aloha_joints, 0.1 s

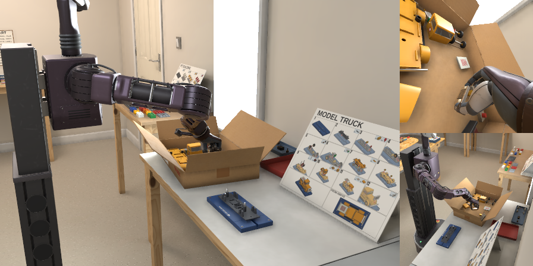R joints 82 31 -112 103 33 -52 63, 524 -43 50, 12 -17 -98, 85 53 1, 25, tips 13 13 104, 12 65 105, 5 37 53, -8 34 48, -18 35 43. Torso joints 679. Base. Camera -109 -1347 575, 39 88 -28, 91 -41 -1
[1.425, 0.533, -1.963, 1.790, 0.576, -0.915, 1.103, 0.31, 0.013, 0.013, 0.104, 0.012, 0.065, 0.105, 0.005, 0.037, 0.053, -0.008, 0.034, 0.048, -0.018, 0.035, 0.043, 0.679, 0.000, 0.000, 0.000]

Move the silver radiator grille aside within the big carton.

[1.384, 0.556, -1.965, 1.829, 0.518, -0.938, 1.133, 0.12, 0.013, 0.026, 0.102, 0.014, 0.052, 0.103, 0.005, 0.038, 0.053, -0.008, 0.035, 0.048, -0.018, 0.035, 0.042, 0.679, 0.000, 0.000, 0.000]
